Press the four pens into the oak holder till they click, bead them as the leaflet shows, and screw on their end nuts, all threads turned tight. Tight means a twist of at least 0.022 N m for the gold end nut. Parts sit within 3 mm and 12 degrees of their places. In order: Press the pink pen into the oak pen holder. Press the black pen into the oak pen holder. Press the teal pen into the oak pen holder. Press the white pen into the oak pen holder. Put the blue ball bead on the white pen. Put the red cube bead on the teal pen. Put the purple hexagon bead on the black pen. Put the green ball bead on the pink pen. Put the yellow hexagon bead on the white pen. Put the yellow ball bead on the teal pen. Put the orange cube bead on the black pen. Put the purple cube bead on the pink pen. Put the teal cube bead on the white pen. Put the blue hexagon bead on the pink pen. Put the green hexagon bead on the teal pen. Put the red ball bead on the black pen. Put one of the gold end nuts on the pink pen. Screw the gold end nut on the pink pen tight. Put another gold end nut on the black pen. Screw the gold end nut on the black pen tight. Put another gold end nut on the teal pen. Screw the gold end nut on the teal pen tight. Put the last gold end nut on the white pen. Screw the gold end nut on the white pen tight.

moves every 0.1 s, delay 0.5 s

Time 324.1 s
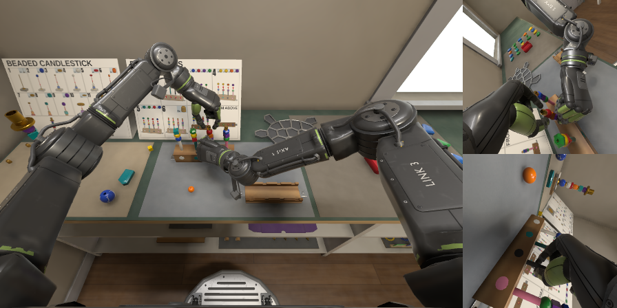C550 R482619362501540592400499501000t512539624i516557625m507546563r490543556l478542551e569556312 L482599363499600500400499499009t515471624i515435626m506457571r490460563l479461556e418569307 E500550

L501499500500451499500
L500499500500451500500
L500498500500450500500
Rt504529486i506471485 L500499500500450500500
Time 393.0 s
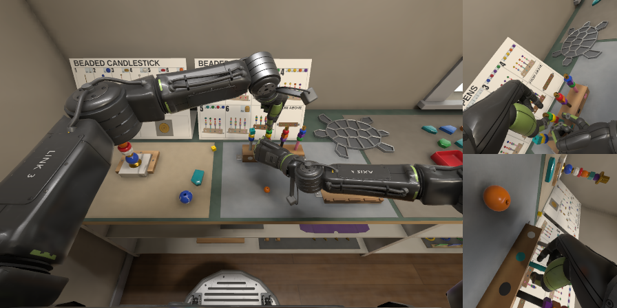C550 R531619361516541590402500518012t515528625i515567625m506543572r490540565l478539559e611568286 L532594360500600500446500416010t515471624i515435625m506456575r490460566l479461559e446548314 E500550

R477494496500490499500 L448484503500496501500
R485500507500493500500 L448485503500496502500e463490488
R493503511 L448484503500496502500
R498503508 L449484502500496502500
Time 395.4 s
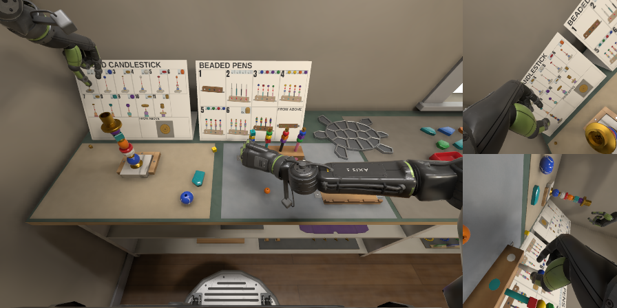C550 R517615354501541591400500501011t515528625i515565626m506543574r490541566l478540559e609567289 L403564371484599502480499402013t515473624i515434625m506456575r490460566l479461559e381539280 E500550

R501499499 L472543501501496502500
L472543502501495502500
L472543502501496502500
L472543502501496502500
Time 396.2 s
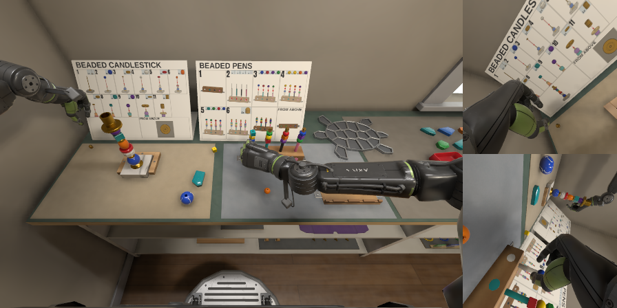C550 R517615354501541591400500501011t515528625i515565626m506543574r490541566l478540559e609567289 L375602373479598501493499400013t515473624i515434625m506456575r490460566l479461559e376551273 E500550

L494520500e506509506
L497512499501500500500
L500505499
hold
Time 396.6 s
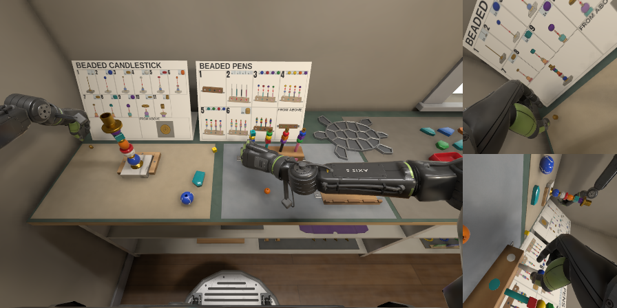C550 R518616354501541591400500501011t515528625i515565626m506543574r490541566l478540559e609567289 L363622374476597500499500400013t515473624i515434625m506456575r490460566l479461559e378559275 E500550

hold
L501498499
hold
R501499499
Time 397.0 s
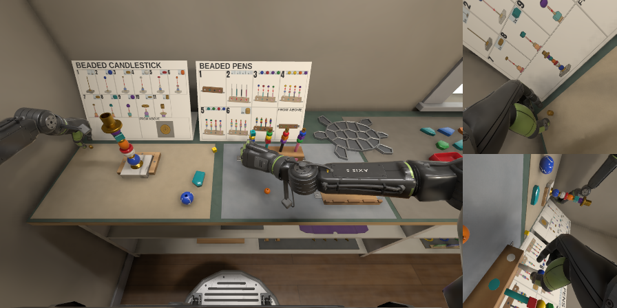C550 R517616354501541591400500501011t515528625i515565626m506543574r490541566l478540559e609567289 L359631374476597500499500400013t515473624i515434625m506456575r490460566l479461559e380562278 E500550

R502499499 L503498499
hold
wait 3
L501500499
L502503500
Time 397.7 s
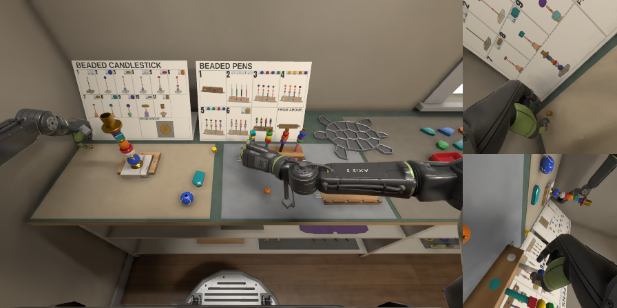C550 R518616354501541591400500501011t515528625i515565626m506543574r490541566l478540559e609567289 L360631374476597500499500400013t515473624i515434625m506456575r490460566l479461559e380562278 E500550

L502504500
L501503500
L500503499
L500504499
L499504499
L500504499
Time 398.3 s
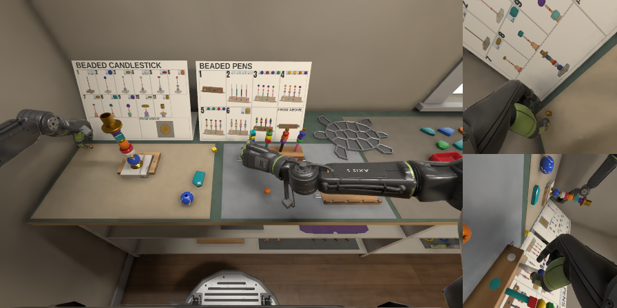C550 R518616354501541591400500501011t515528625i515565626m506543574r490541566l478540559e610567289 L360632374476597500499500400013t515473624i515434625m506456575r490460566l479461559e380563278 E500550

L500504499
L500504499
L501503499
L501503499
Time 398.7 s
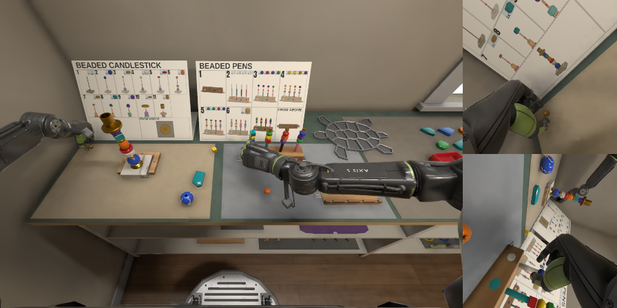C550 R518616354501541591400500501011t515528625i515565626m506543574r490541566l478540559e610567289 L360634375476597500499500400013t515473624i515434625m506456575r490460566l479461559e381564279 E500550

L501498499
hold
hold
hold
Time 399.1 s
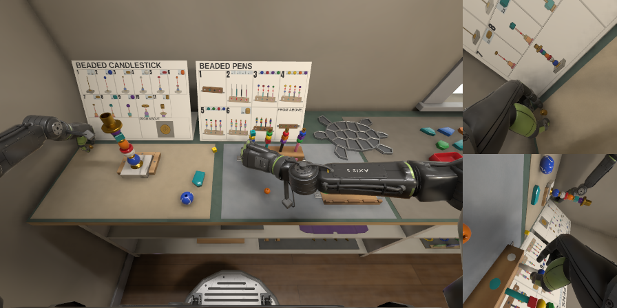C550 R518616354501541591400500501011t515528625i515565626m506543574r490541566l478540559e610567289 L359637375476597500499500400013t515473624i515434625m506456575r490460566l479461559e382565280 E500550

hold
hold
Lt499495500i500505500
Lt500495500
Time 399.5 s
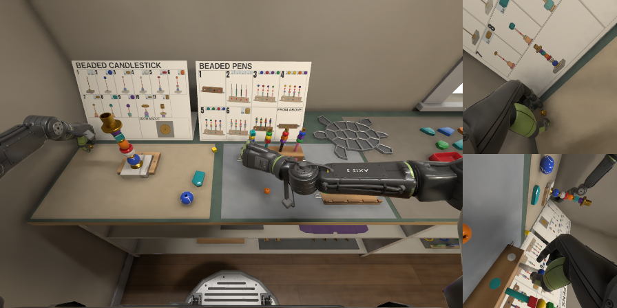C550 R518616354501541591400500501011t515528625i515565626m506543574r490541566l478540559e609567289 L359637375476597500499500400013t515473624i515434625m506456575r490460566l479461559e382565280 E500550

Lt500495500i500505500
Lt500496500i500506500
Lt500496500i501505500
Lt500496500i501506500
Lt500500499i500503500
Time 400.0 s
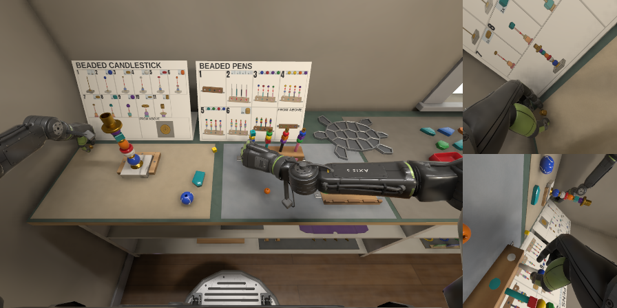C550 R518616354501541591400500501011t515528625i515565626m506543574r490541566l478540559e610567289 L359637375476597500499500400010t515471624i515436626m506456575r490460566l479461559e382565280 E500550

Lt501496499i501506498m500500498r500500499
Lt501492497i502509496m500500497r500500497l500500497
Lt501491498m500500497l501500497
Lt501492498i501505498m500500497r500500497
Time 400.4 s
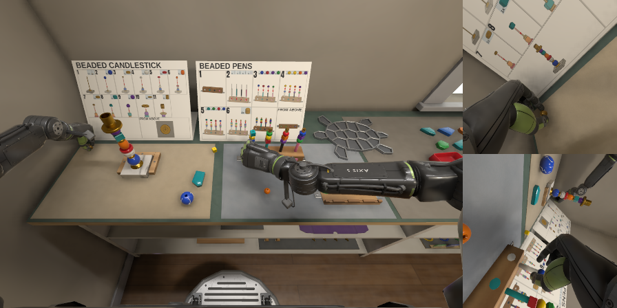C550 R518616354501541591400500501011t515528625i515565626m506543574r490541566l478540559e609567289 L359637375476597500499500400003t515466624i516441626m506456575r490460566l479461559e382565280 E500550

Lt501495499i500503500m500500497r500500497l501499498
Lm500500497
Li500504499m500500497r500499498l500499498
Ll500500499
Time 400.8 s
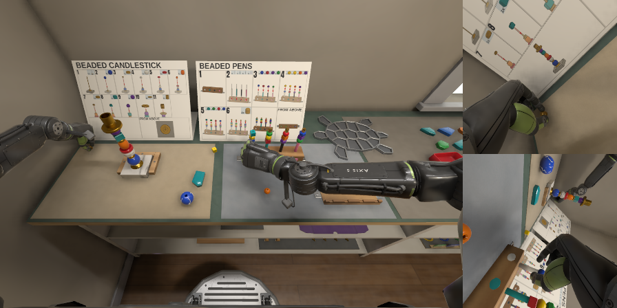C550 R518616354501541591400500501011t515528625i515565626m506543574r490541566l478540559e610567289 L359637375476597500499500400001t515466624i517444625m506456573r490460564l479461558e382565280 E500550

R501497494 L502493499
R500492484 L505482498
R498491482500504500500 L510467498
R495494489500511500500 L517455498500502500500
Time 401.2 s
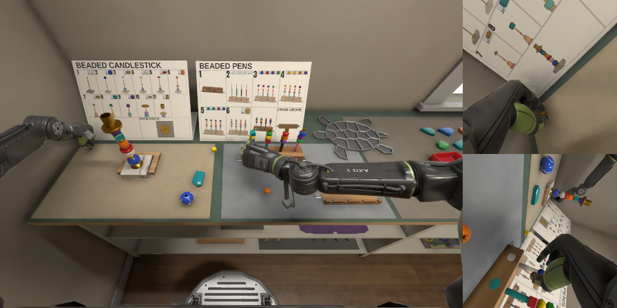C550 R518616354501541591400500501011t515528625i515565626m506543574r490541566l478540559e609567289 L359637375476597500499500400001t515466624i516443626m506456569r490460561l479460555e382565280 E500550

R494500500500513500500 L523450497500506500500
R497505510500510500500 L528452496500511500500
R501506513 L531454496500514500500t501494498i501506498
R503504510501502500500 L534455496500515500500t501493498i501507498m500500499r499499499
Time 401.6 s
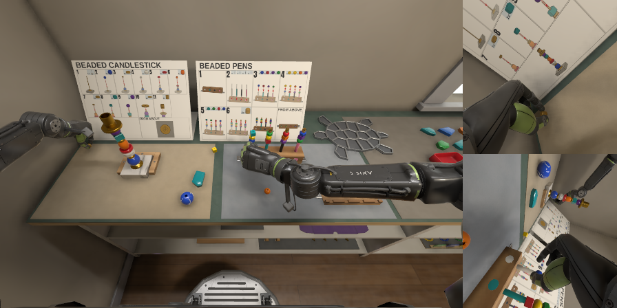C551 R517614350501541591400500502011t515528625i515565626m506543574r490541566l478540559e611567288 L361632374476597500499500400002t515466624i516443626m506456568r491459560l479460554e381564278 E500550

R502502505 L535454495500516500500t501492498m500500498r499499498l500499499e498486499
R501500502500500500500 L534455495500516500500t501491498i501508498m500500497l500499498e499484501
L533455495500515500500i501509497r500499498
L534457495499515500500m500499497r500499498l500499498
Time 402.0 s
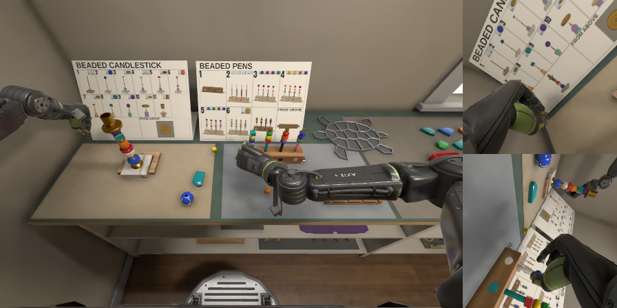C550 R516615351516541590401500517011t515528625i515565626m506543574r490541566l478540559e605570292 L371611374476597503488500401002t515466624i516443626m506456568r491459560l479460554e377557274 E500550

L537459495500515500500r500499498
L542465495500516500500t501492498i501507498
L547474494500517500500t501495499i501504499m500501501l501501500
L551485494500517500500i501503499m500501503r500500502l501501502
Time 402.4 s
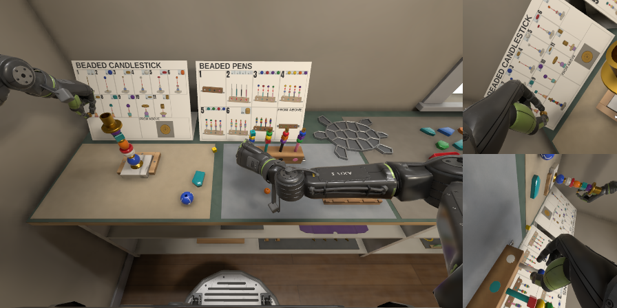C550 R516616354517541590402500518011t515528625i515565626m506543574r490541566l478540559e604571293 L386592373477597509465501406001t515465624i516443626m507456565r490458559l478459553e375550272 E500550

L554495494500516500500i501504498r500501503
L554504494500515500500m500500503l500501502e510498515
L553508494500515500500
L553509494500515500500
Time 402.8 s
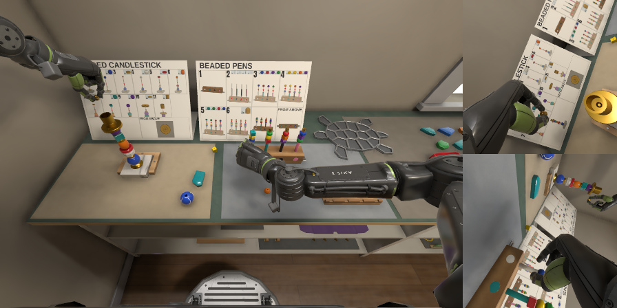C550 R516616354517541590402500518011t515528625i515565626m506543574r490541566l478540559e604571293 L403575371480597515443501418002t515466624i516443626m507455563r490457557l478458551e377546275 E500550

L554510495500515500500
R501499499 L554509495500515500500
L554509494500515500500
L553509494500515500500e522502522
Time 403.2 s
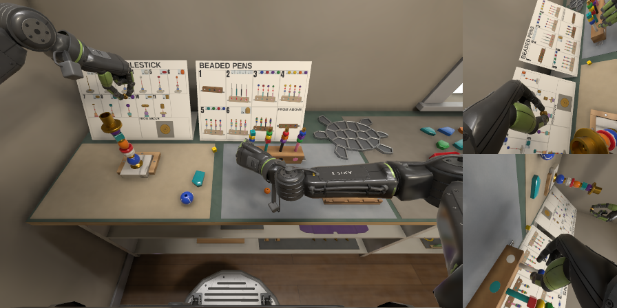C550 R516616354517541590402500518011t515528625i515565626m506543574r490541566l478540559e603571293 L426575369484597519425500434001t515466625i516443625m507456567r490458559l478459554e380545280 E500550

L553509494500515500500e523503521
L553509495501515500500e526505522
L553510495501515500500e529506522
L552509494500514500500e531504521
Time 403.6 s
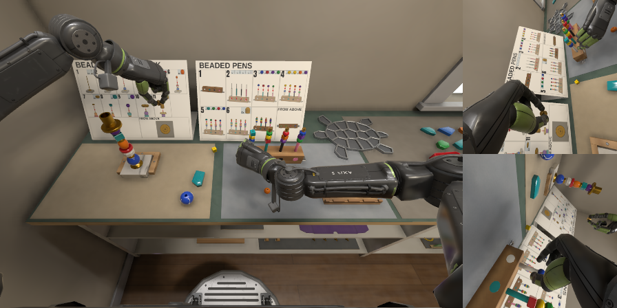C550 R516615354517541590402500518011t515528625i515565626m506543574r490541566l478540559e603571293 L450579367488597522412500453001t515466625i516443625m507456567r490459560l478460554e387547288 E500550

L552509494500514500500
L553509495500515500500
L553510495500515500500
L552509494501515500500
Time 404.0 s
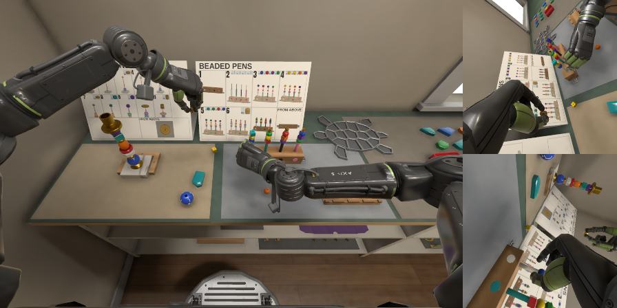C550 R516616354516541590402500518011t515528625i515565626m506543574r490541566l478540559e603571293 L474584365494597525403500475001t515466625i516443625m507456567r490459560l478460554e397549298 E500550

L548510494501514500500e541507512
L540514496500511499500t501494498i500506499e535505508
L526514497500507499500t501493497i500507498m500500499r500500499e525506505
L510511498501503500500t501492497i501508497m500500498r500499498l500499499e512508502
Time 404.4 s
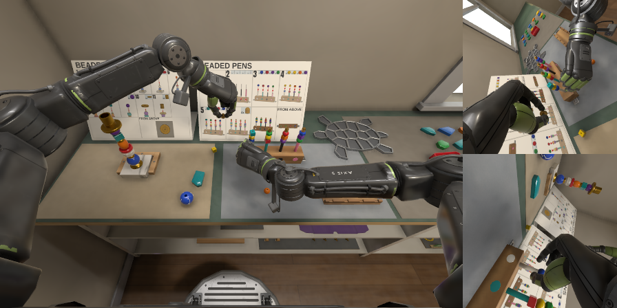C550 R516616354517541590402500518011t515528625i515565626m506543574r490541566l478540559e603571293 L497589363499597525400500497001t515466625i516443625m507456567r490459560l478460554e412551307 E500550

L501507499t501493498i501507498m500500497e503506500
Lt501496499i501504499m500500499r500500499
Lm500500501r500500501l501500501
Lr500501502l501501501
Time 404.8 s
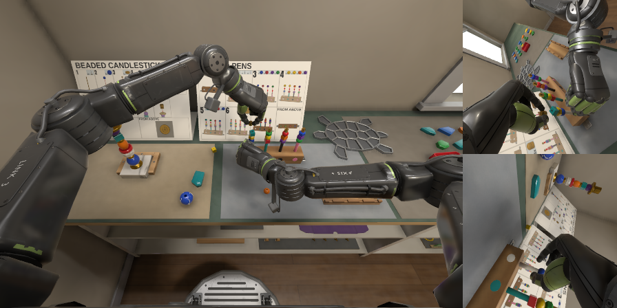C550 R516616354516541590402500518011t515528625i515565626m506543574r490541566l478540559e603571293 L517595361504597525401500516001t516465624i516442626m507456567r490459560l478460554e430554312 E500550

L499499499m500501502
hold
hold
R498499499 L497499498
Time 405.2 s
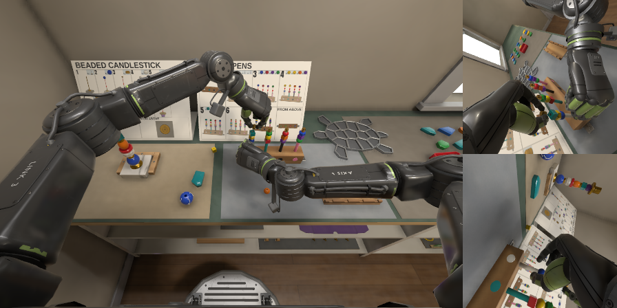C550 R516616354516541590402500518011t515528625i515565626m506543574r490541566l478540559e603571293 L519597361504597525402500518001t516465624i516442626m507456565r490458558l478459553e433556313 E500550

hold
L498499499
hold
hold
R500500502 L499499498
